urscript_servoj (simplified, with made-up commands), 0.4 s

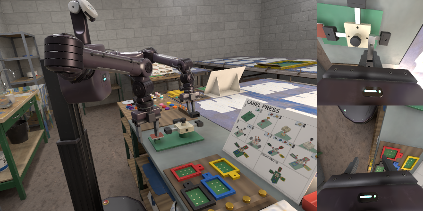R joints 127 70 -136 130 -74 2 -159, 353 -291 210, 0 0 -100, 82 57 0, 70. L joints 90 21 -103 69 -69 8 67, 590 85 165, 5 -16 -99, 95 32 0, 15. Torso joints 811. Base. Camera 429 -1051 575, -3 96 -29, 100 0 -9
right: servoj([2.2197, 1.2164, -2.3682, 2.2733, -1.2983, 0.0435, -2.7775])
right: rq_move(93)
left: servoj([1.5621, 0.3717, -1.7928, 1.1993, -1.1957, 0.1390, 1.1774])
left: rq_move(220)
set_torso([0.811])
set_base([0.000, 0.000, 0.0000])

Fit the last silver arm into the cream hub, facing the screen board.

right: servoj([2.2118, 1.2119, -2.3708, 2.2712, -1.2901, 0.0372, -2.7760])
left: servoj([1.4996, 0.1244, -1.8076, 1.0723, -1.1532, 0.1000, 1.2899])
left: rq_move(238)
set_torso([0.814])
set_base([0.000, 0.000, 0.0001])
